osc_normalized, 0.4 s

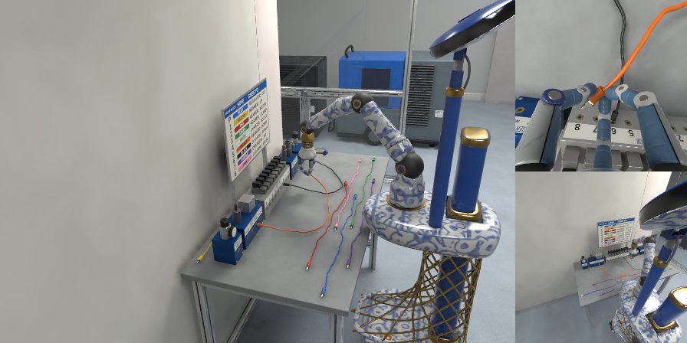R 557 -219 930, 1 -1 -100, 35 94 0, 9, tips 0 -16 146, 9 9 145, -3 8 142. Base. Camera 21 1648 1928, 36 -82 -45, -93 -37 -7

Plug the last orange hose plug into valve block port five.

[0.111, 0.377, -0.097, -0.002, -0.001, 0.435, 0.88, 0.000, 0.000, 0.000, 0.000, 0.000, 0.000, 0.000, 0.000, 0.000, 0.000, 0.000, 0.000]
